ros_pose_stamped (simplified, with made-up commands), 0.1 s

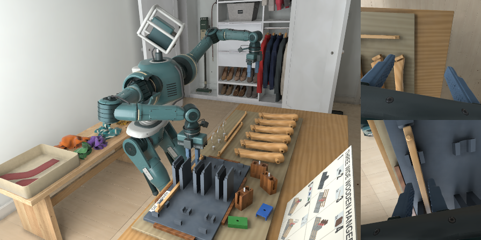R 384 -357 68, 1 -1 -100, 100 0 1, 26. L 421 401 251, -3 4 -100, 19 98 3, 89. Base. Camera 830 -1236 678, -45 80 -40, 88 47 -6
right_pose: {position: {x: 0.3839, y: -0.3567, z: 0.0682}, orientation: {x: 0.706, y: 0.708, z: 0.000, w: 0.006}}
right_gripper: {position: 0.0257}
left_pose: {position: {x: 0.4210, y: 0.4014, z: 0.2506}, orientation: {x: -0.096, y: -0.995, z: -0.018, w: 0.017}}
left_gripper: {position: 0.0886}
base: {forward: 0.0000, left: 0.0000, turn_left: 0.000}

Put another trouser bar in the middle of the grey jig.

right_pose: {position: {x: 0.3839, y: -0.3567, z: 0.1012}, orientation: {x: 0.706, y: 0.708, z: 0.000, w: 0.005}}
left_pose: {position: {x: 0.4173, y: 0.3714, z: 0.2156}, orientation: {x: -0.251, y: -0.966, z: -0.047, w: 0.046}}
left_gripper: {position: 0.0486}
base: {forward: -0.0001, left: 0.0000, turn_left: 0.000}
